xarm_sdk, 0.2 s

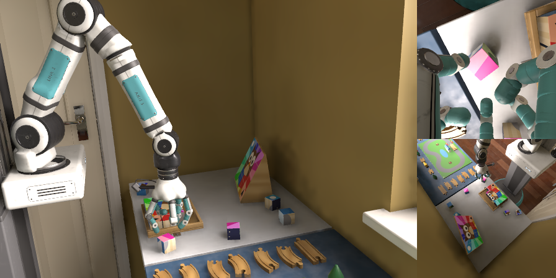R 400 -125 79, -3 -2 -100, 96 27 -3, 51, tips 0 -47 147, 26 -8 108, 16 21 147, -16 21 147, -25 -8 108. Base. Camera 258 -1185 631, 24 93 -27, 96 -26 -6
arm.set_servo_cartesian([399.8, -125.1, 78.9, -178.1, 0.5, 105.9])
arm.set_gripper_position(273)
arm.move_thumb(0.0, -47.0, 147.0)
arm.move_index(25.9, -8.2, 108.3)
arm.move_middle(15.7, 21.4, 146.7)
arm.move_ring(-15.6, 21.4, 146.6)
arm.move_little(-25.4, -8.2, 108.3)
base.move(0.0, 0.0, 0.0)

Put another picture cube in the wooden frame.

arm.set_servo_cartesian([398.7, -124.4, 80.6, -179.9, 0.2, 109.5])
arm.set_gripper_position(272)
arm.move_thumb(0.0, -47.6, 146.7)
arm.move_index(26.0, -8.2, 108.3)
arm.move_middle(16.0, 22.1, 146.7)
arm.move_ring(-16.0, 22.2, 146.5)
arm.move_little(-25.5, -8.2, 108.2)
base.move(-0.1, -0.2, 0.0)
